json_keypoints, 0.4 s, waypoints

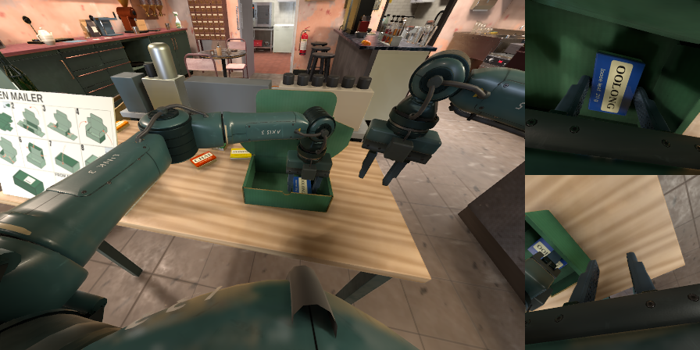R 453 -181 131, 1 2 -100, -28 -96 -2, 40. L 488 -30 19, 0 0 -100, 6 -100 0, 63. Base. Head 11 43. Camera 111 16 410, 72 15 -68, 20 -98 0
{"right": {"points": [452.2, -183.4, 250.6, 461.9, -152.4, 131.2, 444.9, -210.0, 130.0]}, "left": {"points": [488.2, -30.3, 139.4, 490.9, -71.0, 19.2, 485.6, 11.6, 19.6]}, "base": [0.0, 0.0, 0.000], "head": [0.200, 0.750]}

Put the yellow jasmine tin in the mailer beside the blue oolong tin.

{"right": {"points": [452.2, -183.4, 250.7, 461.9, -152.4, 131.3, 444.9, -210.0, 130.1]}, "left": {"points": [488.0, -29.9, 173.3, 491.0, -73.9, 53.1, 485.3, 15.2, 53.5]}}
